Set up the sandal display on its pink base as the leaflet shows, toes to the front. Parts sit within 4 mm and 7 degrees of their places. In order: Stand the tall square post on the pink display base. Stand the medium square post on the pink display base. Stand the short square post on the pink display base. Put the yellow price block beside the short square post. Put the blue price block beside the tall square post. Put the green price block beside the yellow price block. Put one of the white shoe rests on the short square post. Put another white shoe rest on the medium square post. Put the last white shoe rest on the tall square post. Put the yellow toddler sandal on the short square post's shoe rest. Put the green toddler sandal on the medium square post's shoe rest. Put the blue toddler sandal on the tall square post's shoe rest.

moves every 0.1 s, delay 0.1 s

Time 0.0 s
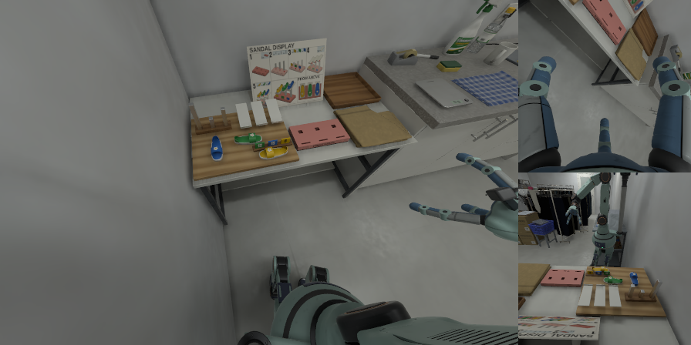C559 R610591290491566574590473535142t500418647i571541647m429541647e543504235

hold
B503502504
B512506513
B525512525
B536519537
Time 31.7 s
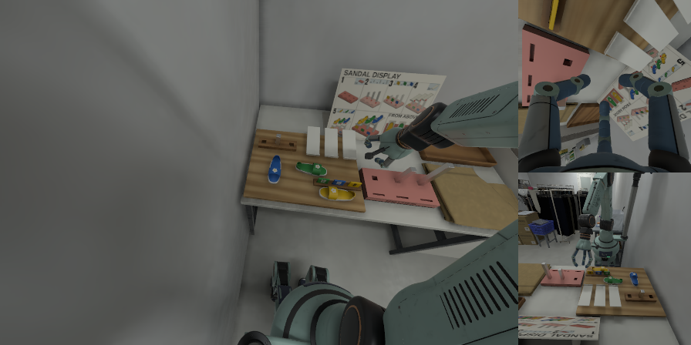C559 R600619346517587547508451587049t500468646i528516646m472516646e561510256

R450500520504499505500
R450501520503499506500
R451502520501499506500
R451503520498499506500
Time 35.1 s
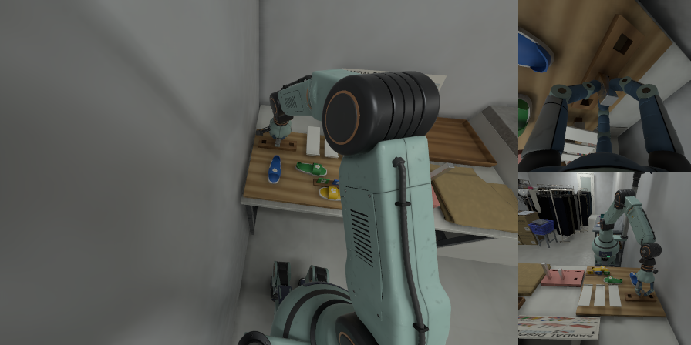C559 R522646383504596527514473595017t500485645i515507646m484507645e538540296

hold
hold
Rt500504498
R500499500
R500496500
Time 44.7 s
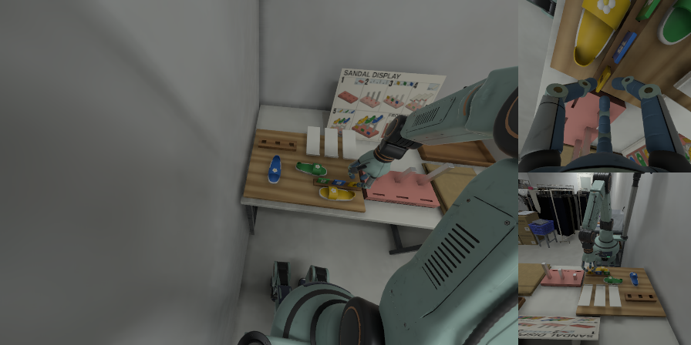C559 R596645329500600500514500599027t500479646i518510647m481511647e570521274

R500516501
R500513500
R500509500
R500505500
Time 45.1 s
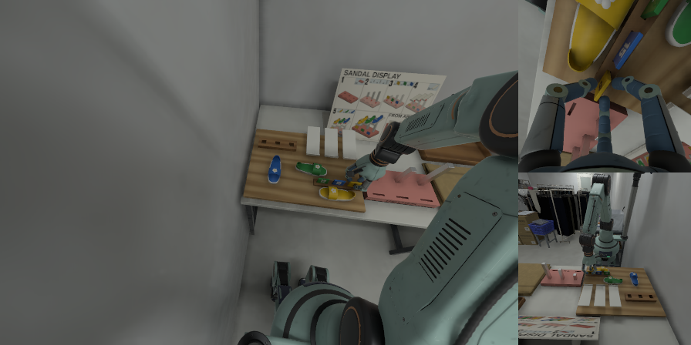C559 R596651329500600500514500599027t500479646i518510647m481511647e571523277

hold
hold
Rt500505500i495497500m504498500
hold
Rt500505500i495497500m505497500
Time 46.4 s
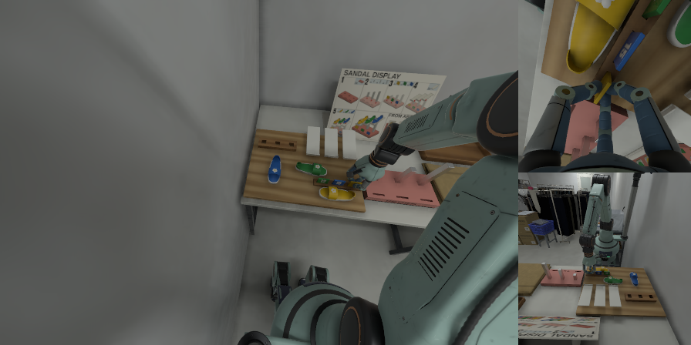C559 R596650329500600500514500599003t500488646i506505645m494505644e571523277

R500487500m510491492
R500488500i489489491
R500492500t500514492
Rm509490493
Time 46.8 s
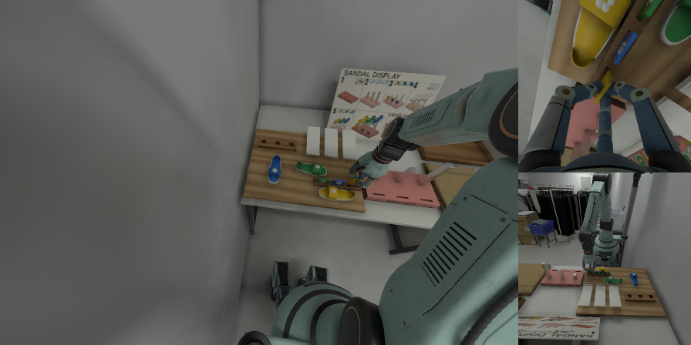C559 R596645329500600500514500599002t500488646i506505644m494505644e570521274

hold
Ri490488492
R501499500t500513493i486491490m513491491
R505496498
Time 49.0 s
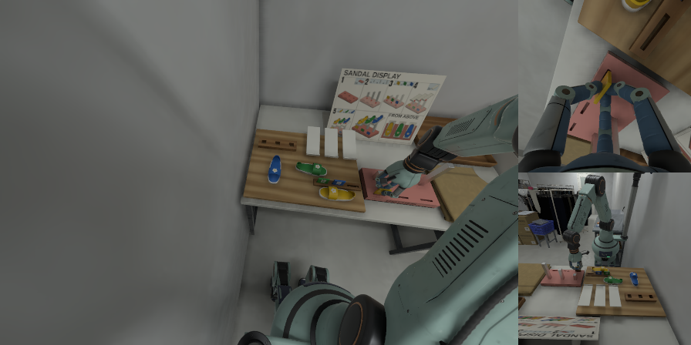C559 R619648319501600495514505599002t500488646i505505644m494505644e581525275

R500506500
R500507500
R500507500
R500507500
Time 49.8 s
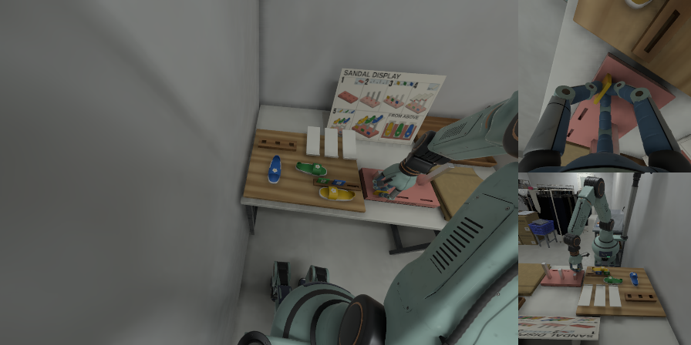C559 R619652320501600495514505599002t500488646i505505644m494505644e582527277

Rt500510495i490492493m510493493
R500501500t500503498i497497498m503498498
Rt500499500i501501500m499501500
Rt500497500i503502500m497502500
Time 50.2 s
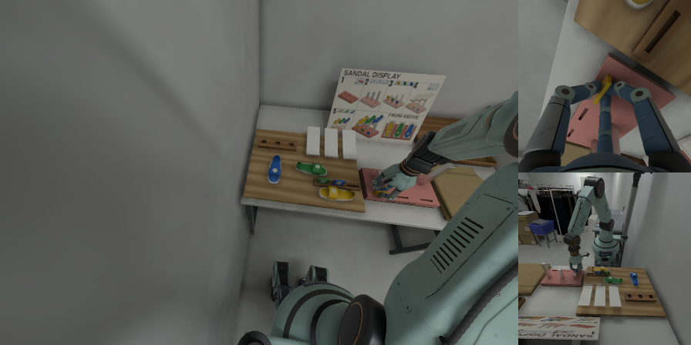C559 R619652320501600495514505599004t500487646i506506645m493506644e582527277

R500500500t500496500i504502500m496502500
Rt500492500i509504501m492504501
R500499500i510504502m492503502
R500494500m493503502
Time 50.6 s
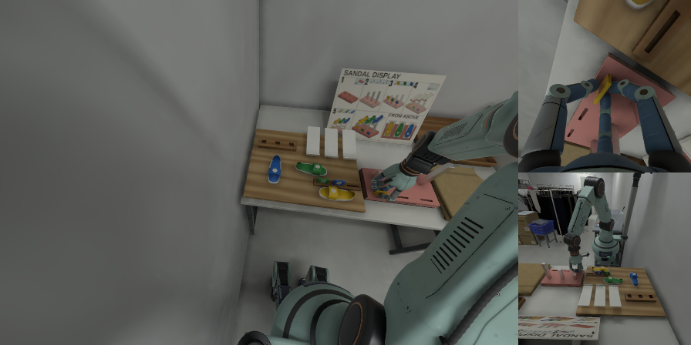C559 R619652319501600495514505599020t500480646i514509645m486509645e582527276

R500487500t500499500
R496481501502500499500m497501501
R491478503504500498500
R484480504508499496500i501500500
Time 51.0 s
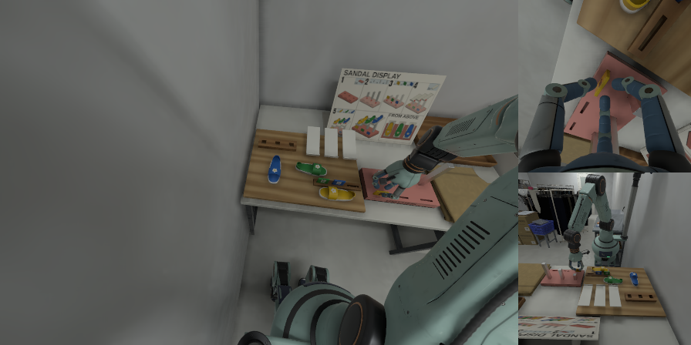C559 R617645320502600498514502599026t500478646i518511646m482511647e578522272

R478484505512499494500
R469488507514500494500
R461490510513500496500
R456493513505499500500
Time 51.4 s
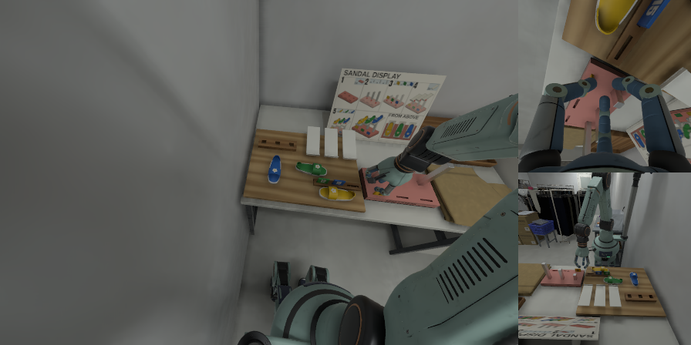C559 R604639324510598517513482597027t500478646i518511646m482511647e568514263

R454496514497499505500
R459500514490500507500
R465503512487500507500
R473508509490500505500
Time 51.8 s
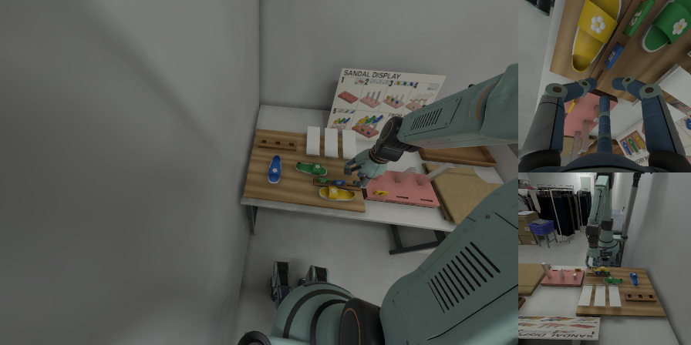C559 R586638329503600506514494599027t500478646i518511646m482511647e564516267

R480511507494500503500
R489512503497500502500
R497511501
R500506500
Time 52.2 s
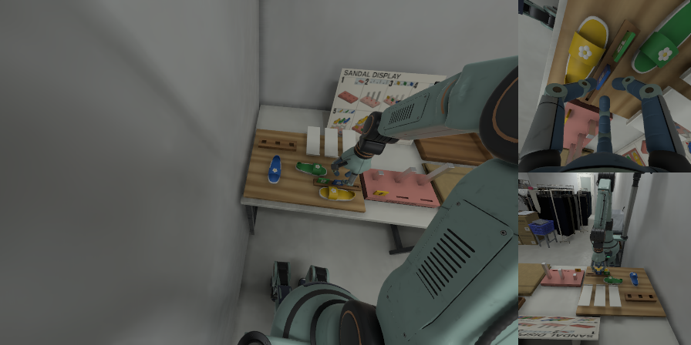C559 R580643331500600500514500599027t500478646i518511646m482511647e563519273

R500502500
hold
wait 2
R500504500
R500508500
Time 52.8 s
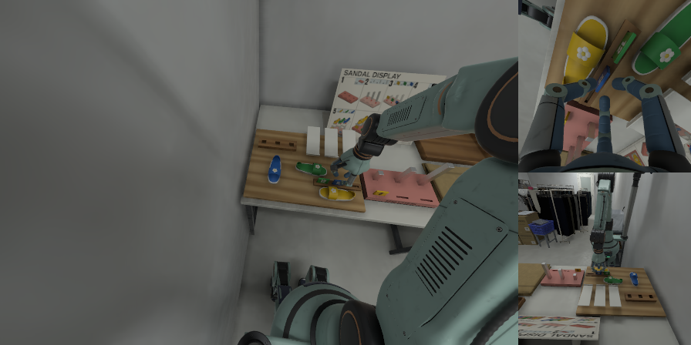C559 R580644331500600500514500599027t500478646i518511646m482511647e564519274

R500512500
R501514500
R501512500
R500509500
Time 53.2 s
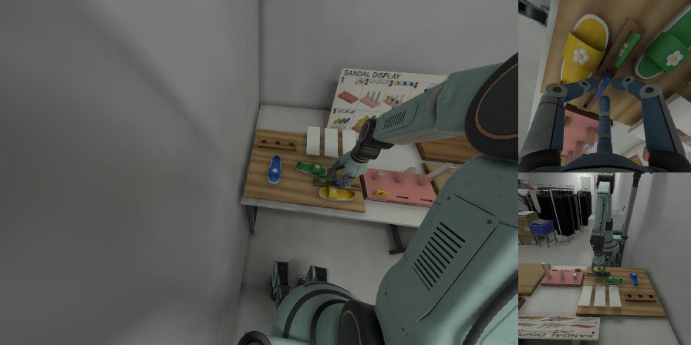C559 R580649331500600500514500599027t500478646i518511646m482511647e565522277

R500505500
hold
R500500500
hold
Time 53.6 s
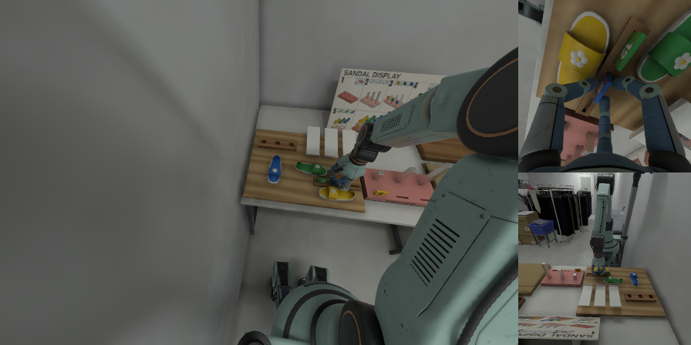C559 R580651331500600500514500599027t500478646i518511646m482511647e565522278

Rt500504500i496498500m504497500
hold
Rt500504501m505497500
Rt500504500i496498500m505497499
Rt500505500i496498500m505498500
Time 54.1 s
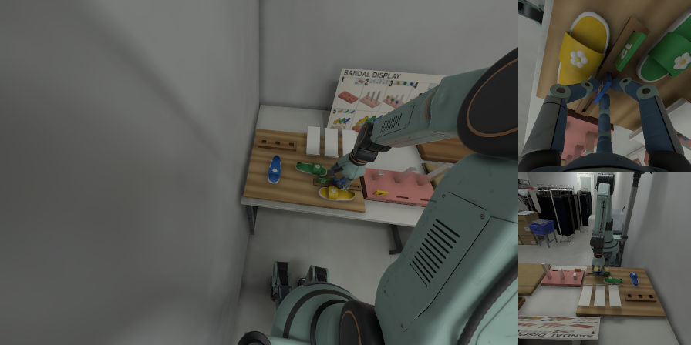C559 R580651331500600500514500599017t500483647i514509646m487507647e565522278

Rt500505500i496498500m505498500
Rt500505500i496497500m504498500
Rt500501500i500499500m501499500
Rt500505497i493495496m507495496
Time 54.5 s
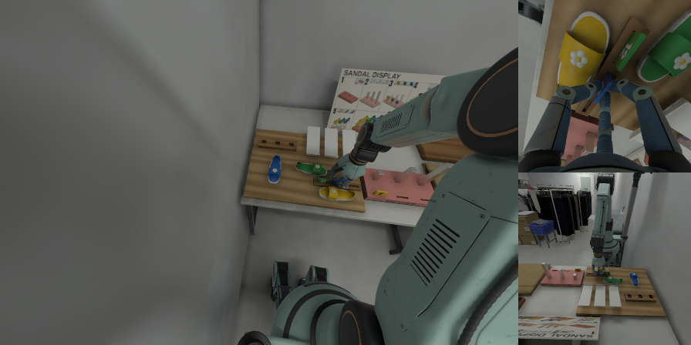C559 R580651331500600500514500599009t500487647i511507647m490506647e565522278

Rt500511493i487492491m514491490
R500499500t500514492i485490489m516490488
R500494500t500514492i488491491m513490490
R500489500i489491492
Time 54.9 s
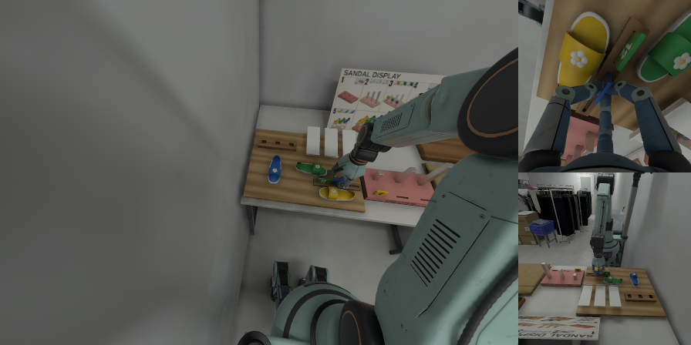C559 R580650331500600500514500599002t500488646i507505644m495505644e565522277

R500487500m511490492
R500487501t500513493i487491491m513490490
R500492500
hold
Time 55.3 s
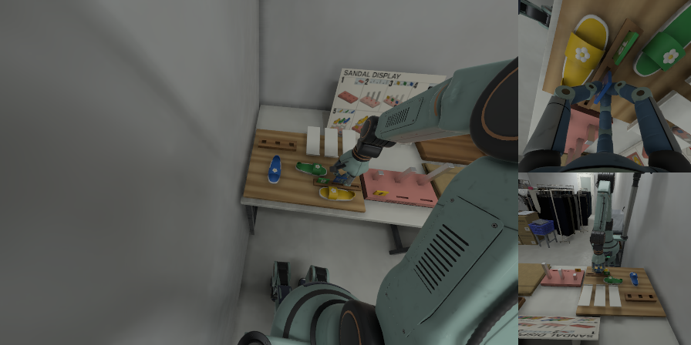C559 R580645331500600500514500599002t500488646i506505644m495505644e564520274

R500500500
hold
R500499500
R503496499
R509492498
R520489496503500499500
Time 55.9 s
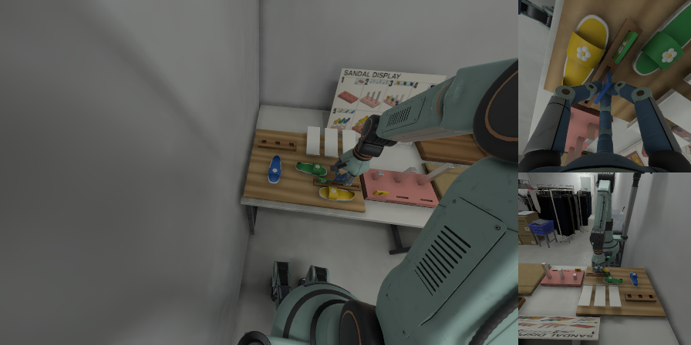C559 R581644331500600500514500599002t500488646i506505644m495505644e564519273

R532488493506500497500
R541490490510500494500
R546492488513500492500
R548494488513501491500
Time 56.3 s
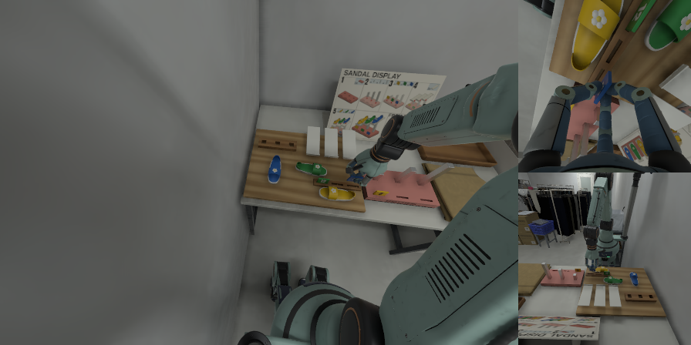C559 R596639328506599512513487598002t500488646i506505644m495505644e567515265

R548496488510501491500
R549497489506500492500
R549498489503500494500
R549499489498501497500
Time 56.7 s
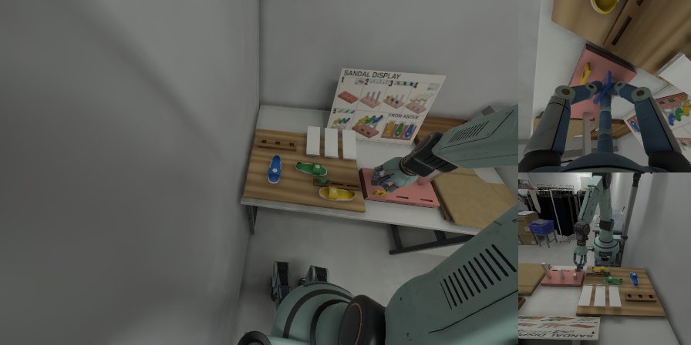C559 R618637323517595525511473596002t500488646i506505644m495505644e572514262

R549500490494501499500
R549502491490501503500
R549503492488501506500
R548504492487500508500
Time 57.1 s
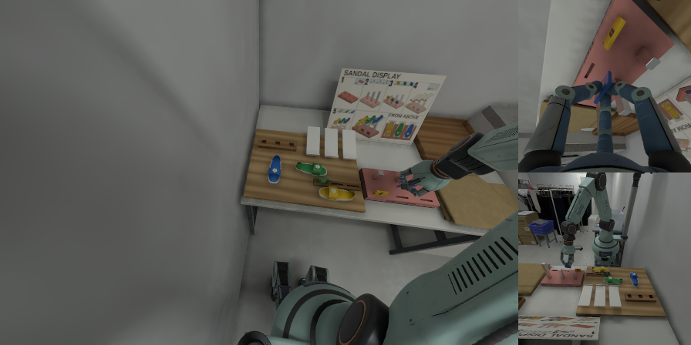C559 R639638318515598514513484598002t500488646i506505644m495505644e584521267

R545505492486500509500
R541508492489500507500
R537511493492500505500
R524513495496501503500
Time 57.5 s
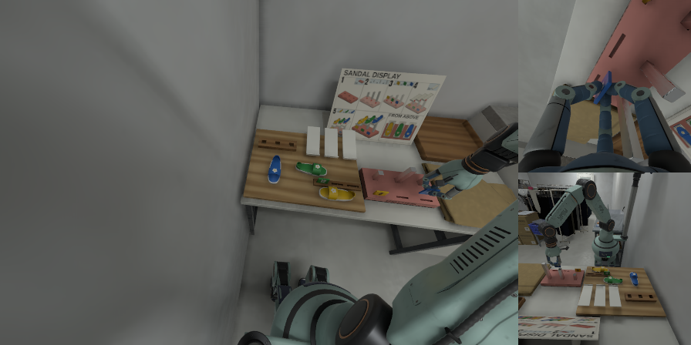C559 R659640314503600496514503599002t500488646i506505644m495505644e600534272

R512514498
R504512499
R501510500
R500506500
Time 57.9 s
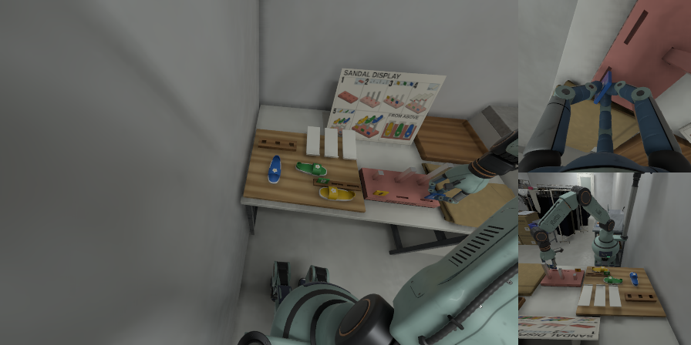C559 R664646313501600494514506599002t500488646i506505644m495505644e604538274

hold
hold
hold
hold
R499502500
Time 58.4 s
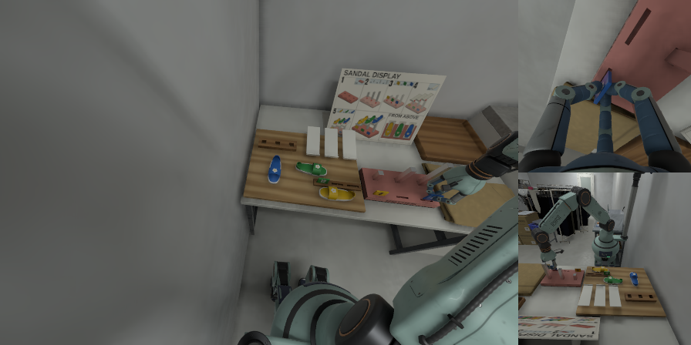C559 R664647313501600494514506599002t500488646i506505644m495505644e604539274

R499504500
R500506501500499501500
R500506500
R500506500500500500500
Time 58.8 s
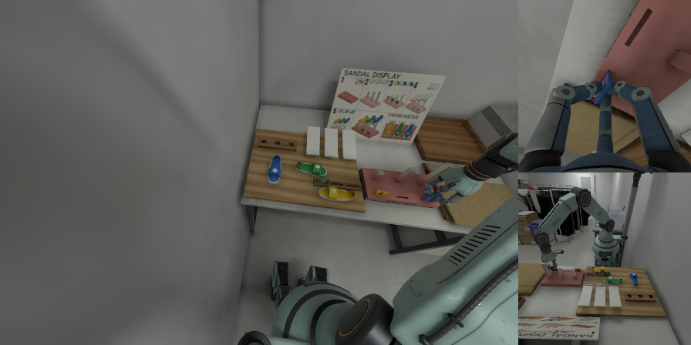C559 R663649313501600494513506599002t500488646i506505644m495505644e604540275

R500506500
R500507500
R500507500
R500504500
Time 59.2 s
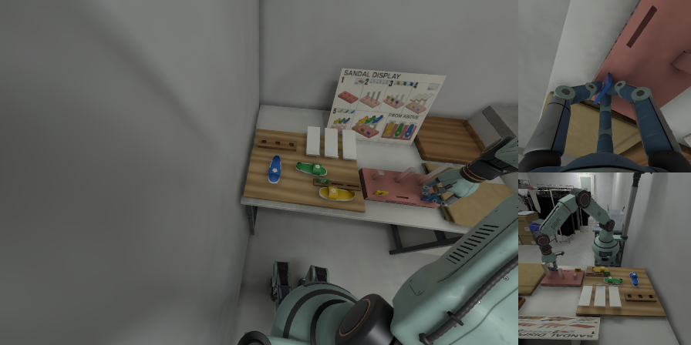C559 R663652313501600494514506599002t500488646i506505644m495505644e605541275

hold
hold
R500501500t500507497i494495496m507495496
R500502500t500499500i499500500m501500500
Rt500498500i502501500m498501500
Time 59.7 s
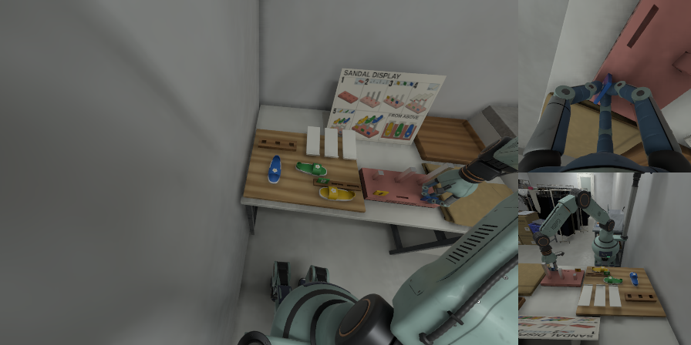C559 R664652313501600494514506599004t500487646i507506644m494505645e605541275

R500501500t500496500i503502500m496502500
Rt500490500i510505501m489506501
R500498500t500485500i513507502m485507501
R500493500t500490500i512506502m487506501
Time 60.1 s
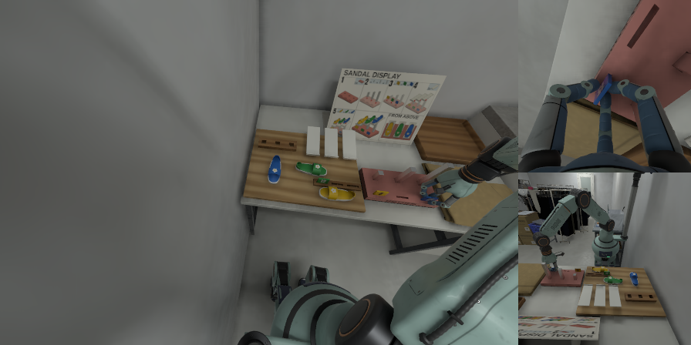C559 R663652313501600494514506599023t500477646i515510645m485510645e605541275

R499486500i508504501m492503501
R494477501501500499500
R486471503502500498500i503501501m498501501
R472472505506500495500
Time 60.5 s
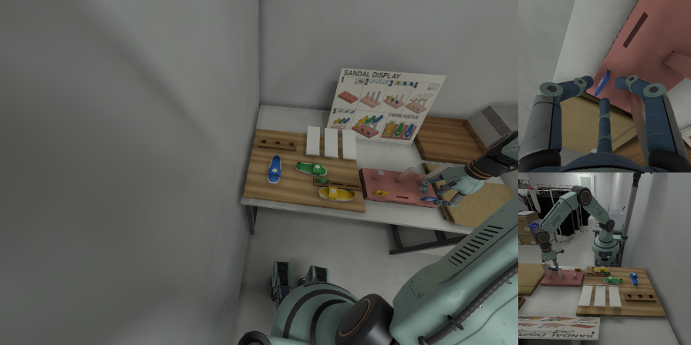C559 R660643314503600496514504599038t500473646i523514646m477513646e600535273

R460477507510500491500
R454483507513500490500
R453487507515499490500
R451491508515499491500
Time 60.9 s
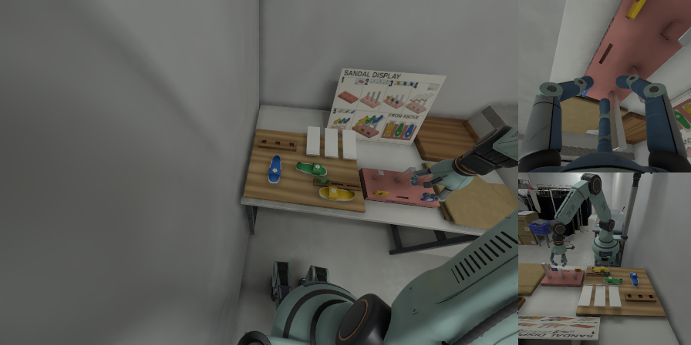C559 R642635318517597515512483598039t500473646i524514647m477514647e582519265

R449493509514499493500
R447495509512499496500
R447497509509499500500
R447498511505499504500
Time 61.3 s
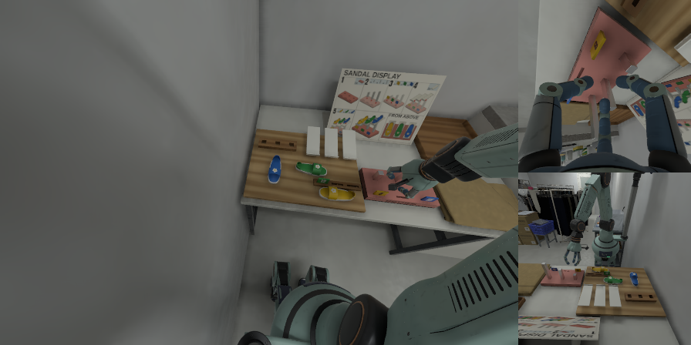C559 R619633322523592532509465593039t500473646i524514647m477514647e568511257

R447499512500499506500
R447501512495499509500
R446503512491499510500
R448504513487499510500
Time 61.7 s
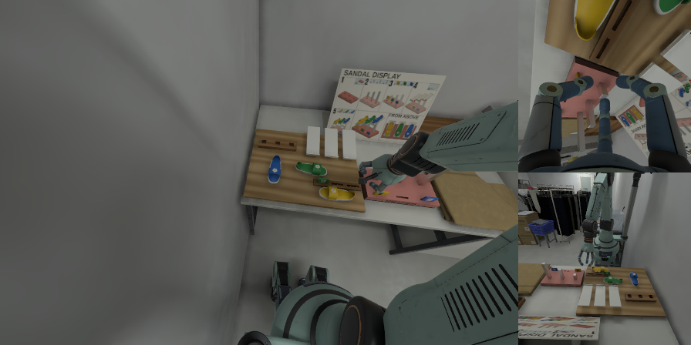C559 R595633327513595527512471595039t500473646i524514647m477514647e562510257

R449505513484499510500
R449508513484500509500
R451511512485500506500
R459514509489499504500
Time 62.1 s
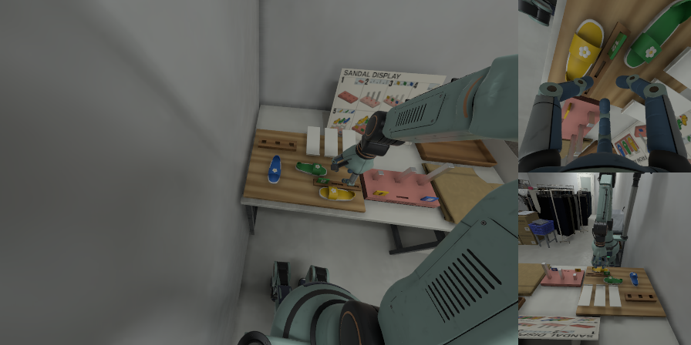C559 R573637331502600505514495599039t500473646i524514647m477514647e559515267

R471516506494500502500
R485515503
R495513502500500501500
R500508500
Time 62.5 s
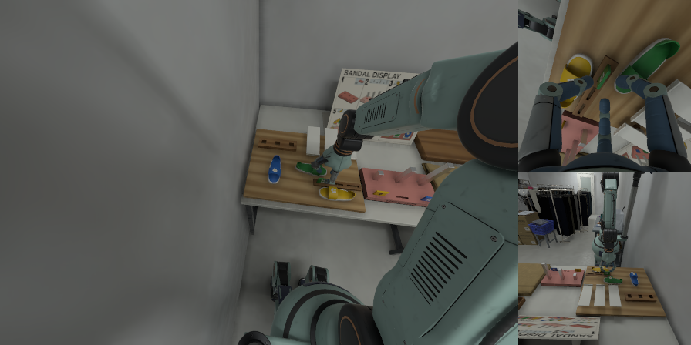C559 R565643333501600500514500599039t500473646i524514647m477514647e558519274

hold
R500500500
hold
hold
R500504500t500504501i495497500m504497500
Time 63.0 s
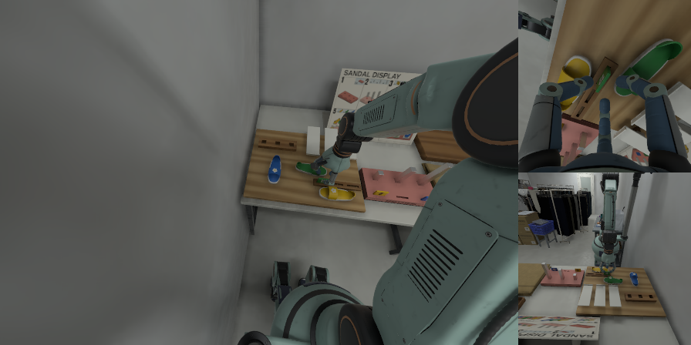C559 R565644333500600500514500599039t500473646i524514647m477514647e558519274

R501508501
R501512501t500504501i495497500m505497500
R500514501t500506500i495497500m505497500
R500512500t500506500i495497500m505497500
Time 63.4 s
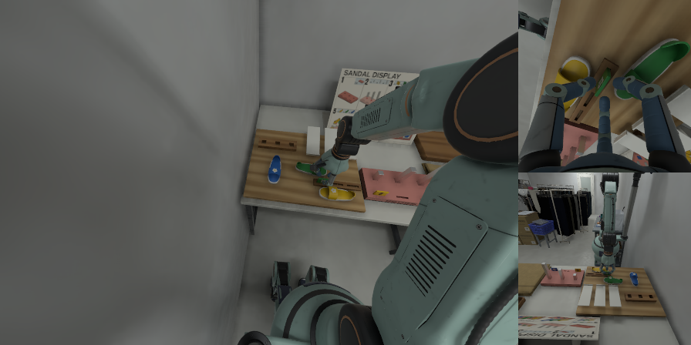C559 R565649333500600500514500599027t500478647i518511647m482511647e558521277

R500509500t500506500i495497500m505497500
R500505500t500506500i495497500m505497500
Rt500506500i495497500m505497500
Rt500506499i495496499m505497499
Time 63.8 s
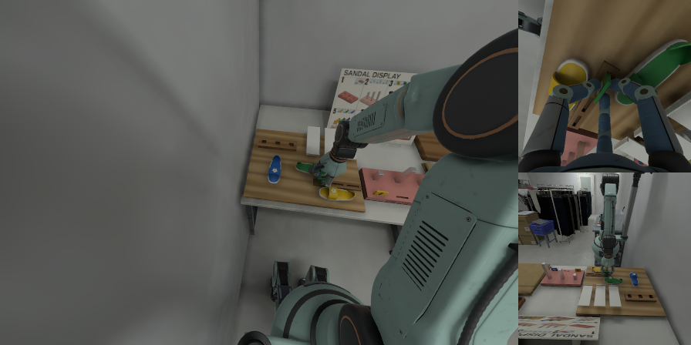C559 R565651333500600500514500599013t500486647i512508647m487507647e559522279

Rt500503498i497498498
Rt500508496i491494495m509495495
Rt500513493i485491490m515491490
Rt500515492i484489489m516489489
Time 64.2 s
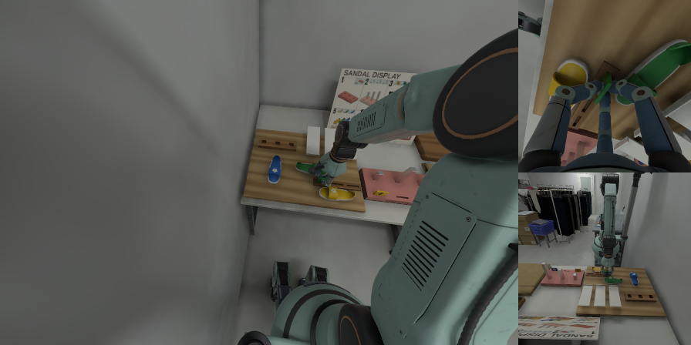C559 R565651333500600500514500599004t500488646i507506645m493506645e559522279

Rt500515492i487490491m512490491
Rt500515492
Ri488490492m511490492
Ri489489492m511489492
R500499500
R500494500
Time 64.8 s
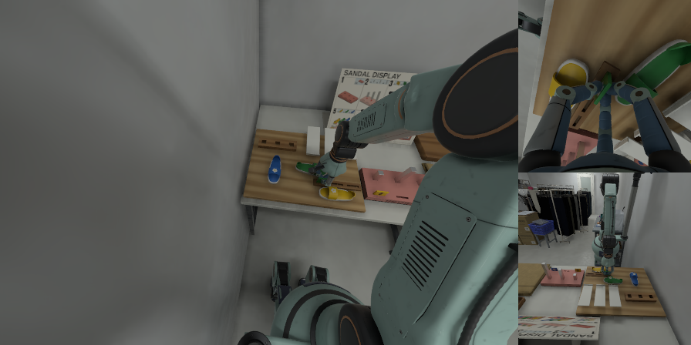C559 R565651333500600500514500599002t500488646i506505645m494505645e559522279

R500489500
R500486500
R500487500m510488492
R500492500
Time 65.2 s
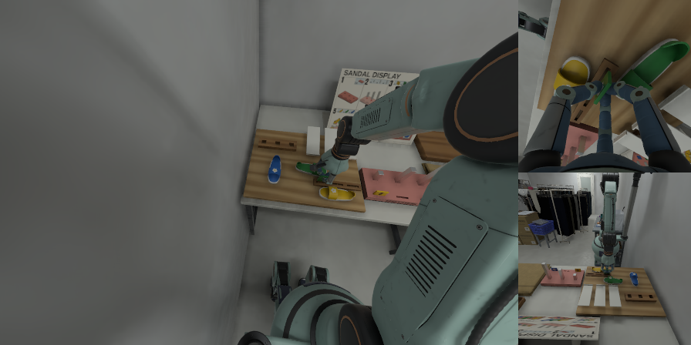C559 R565646333500600500514500599002t500488646i506505645m494505645e558520275

Ri490488492
hold
hold
R504495500i491489492m509488492
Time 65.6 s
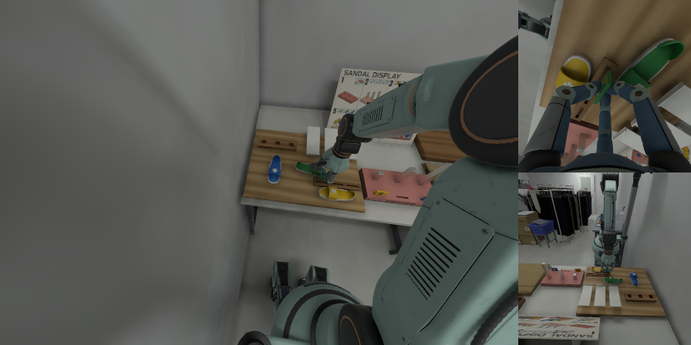C559 R565645333500600500514500599002t500488646i506505645m494504645e558519275

R510490498501500500500
R522487495505500499500i492489493m508488493
R534485491509500497500
R543486488513500495500
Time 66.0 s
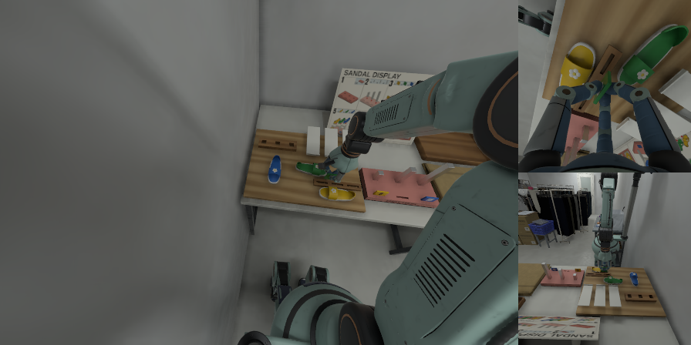C559 R574640331502600507513492599002t500488646i506505645m494504645e560515268

R547488488515500494500
R550491488513501493500
R551493487510501492500i493489493m507488493
R551495488505500493500
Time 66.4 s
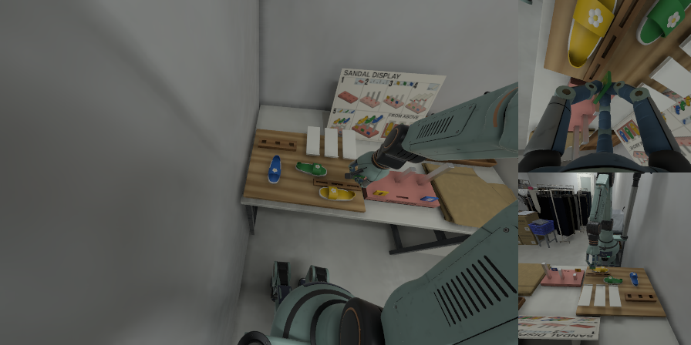C559 R596635327511596527512472595002t500488646i506504645m494504645e563511259

R552496488499501495500
R552498489493501498500t500516491i494489494m506488493
R552500490489501501500
R551503491486501505500
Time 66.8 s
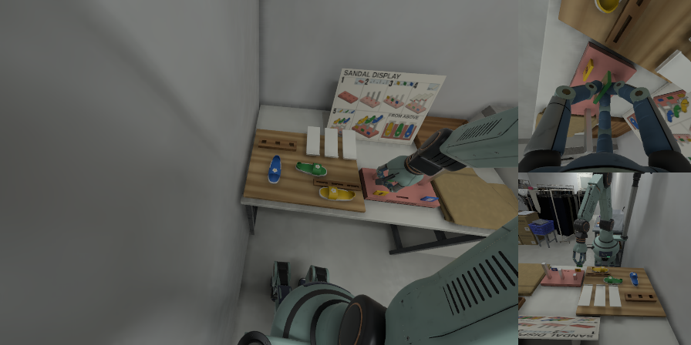C559 R619634321514597519512479597002t500488646i506504645m493504645e571514261

R548507492485500507500
R544513492486500507500
R538518492488500506500t500517490i494488494m506487493
R526521495493500504500
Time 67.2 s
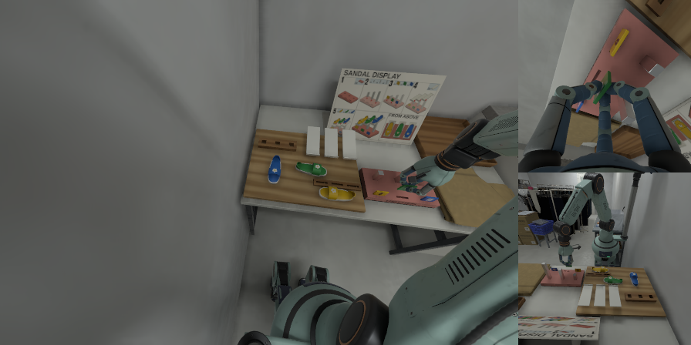C559 R638639317503600498513502599002t500488646i506504645m493504645e586525271

R512520498
R503516499
R500511500
R500507500
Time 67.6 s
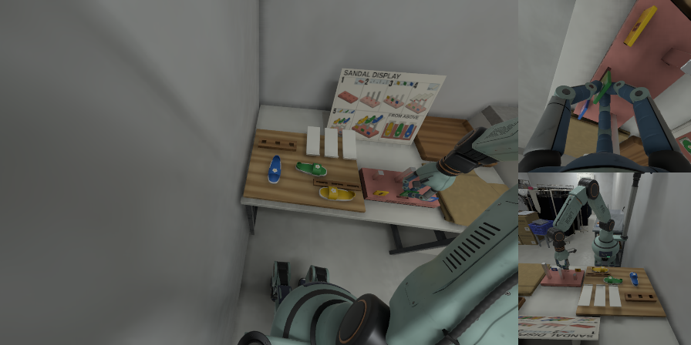C559 R641646316502600496513503599002t500488646i506504645m493504645e591529274

Rt500518490i495487494
R499500500
hold
hold
